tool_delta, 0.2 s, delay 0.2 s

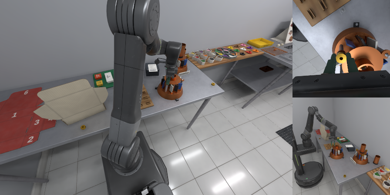R 149 492 567, 0 100 0, 10 0 100, 25. Base. Head -26 49. Camera 636, 0 76 65, 100 0 0

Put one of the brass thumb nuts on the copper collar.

R499499501500500611496 B500500500
